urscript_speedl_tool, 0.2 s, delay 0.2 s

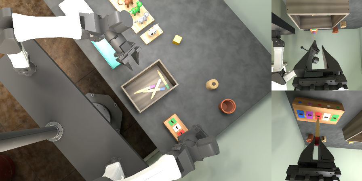R 219 861 -86, 42 84 34, -63 0 78, 11. L -3 804 196, 60 49 -64, 72 2 69, 32. Camera 1814, 1 99 12, 100 -1 0

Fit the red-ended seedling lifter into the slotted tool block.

speedl(in_tool([0.013, -0.011, 0.022, 0.07, -0.01, -0.01]), a=5) # right
rq_move(229) # right
speedl(in_tool([0.000, 0.000, 0.000, 0.00, 0.00, 0.00]), a=5) # left
rq_move(145) # left
